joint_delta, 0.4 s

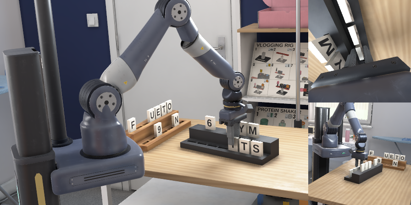R joints -4 52 83 0 45 65, 545 33 862, 0 0 -100, -88 -47 0, 25. Torso joints 544. Base. Camera -296 -1511 1472, 32 91 -25, 93 -35 -7

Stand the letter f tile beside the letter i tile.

R500481503501516500501 B500500500
